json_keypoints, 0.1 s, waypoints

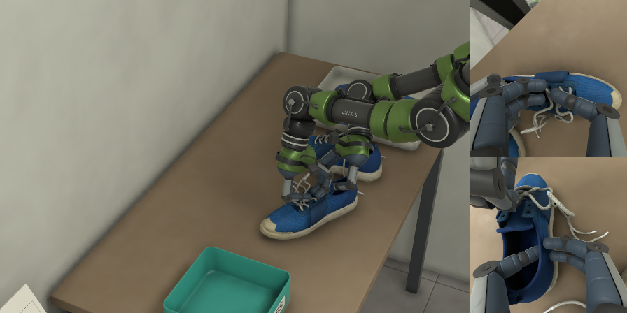R 498 36 51, 36 56 -75, 82 -57 -2, 2, tips 0 -14 126, 12 2 127, -12 8 130. L 494 122 81, -38 -9 -92, 56 77 -31, 4, tips 0 10 126, 12 -11 129, -12 -11 129. Base. Camera 23 1438 1213, 37 -72 -59, -89 -45 -1
{"right": {"points": [454.1, -30.3, 140.3, 488.9, 42.5, 50.8, 506.8, 30.2, 50.4], "thumb": [0.0, -14.2, 126.5], "index": [11.5, 1.6, 126.7], "middle": [-11.5, 7.6, 129.6]}, "left": {"points": [539.7, 132.5, 191.1, 500.8, 131.1, 77.0, 487.1, 112.4, 84.5], "thumb": [0.0, 10.2, 126.1], "index": [11.5, -11.0, 129.0], "middle": [-11.5, -11.4, 129.0]}, "base": [0.0, 0.0, 0.000]}

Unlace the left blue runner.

{"right": {"points": [449.7, -29.5, 130.5, 487.7, 42.2, 41.5, 504.1, 30.7, 41.5], "thumb": [0.0, -0.2, 118.1], "index": [11.5, -4.6, 123.7], "middle": [-11.5, -4.3, 122.6]}, "left": {"points": [535.2, 130.7, 178.9, 497.9, 132.4, 63.8, 480.5, 108.8, 73.2], "thumb": [0.0, 14.5, 129.8], "index": [11.5, -13.5, 130.8], "middle": [-11.5, -13.1, 130.7]}, "base": [-0.1, 0.0, 0.000]}
